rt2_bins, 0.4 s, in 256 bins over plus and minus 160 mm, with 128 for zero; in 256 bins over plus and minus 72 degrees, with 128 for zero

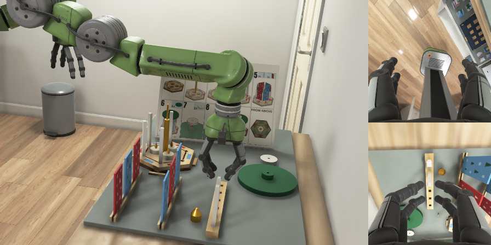R 506 -575 154, 0 1 -100, -78 63 0, 22, tips 18 -19 146, 18 19 147, -18 18 147, -18 -18 146. L 345 170 222, 0 0 -100, 20 -98 0, 126, tips 18 74 147, 18 -74 147, -18 -74 147, -18 74 147. Base. Camera -70 -1344 657, 48 79 -37, 87 -49 7

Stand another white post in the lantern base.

0 128 128 123 128 128 127 211 128 128 128 128 128 128 128 128 128 128 128 128 128 128 128 128 128 128 0 128 128 128 128 128 128 128 128 128 128 128 128 128 128 128
